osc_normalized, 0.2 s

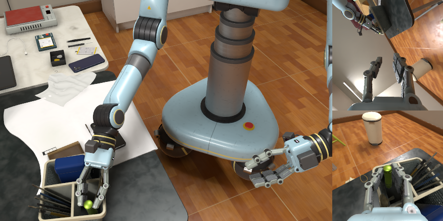R 736 -184 121, 85 15 -50, 22 -97 7, 22. L 566 176 214, 54 -78 -33, 25 52 -82, 30. Camera 1068 156 852, -68 -27 -69, -37 93 0

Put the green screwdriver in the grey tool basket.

[-0.005, -0.003, -0.021, 0.000, 0.000, 0.000, 0.77, 0.000, 0.000, 0.000, 0.000, 0.000, 0.000, 0.42]
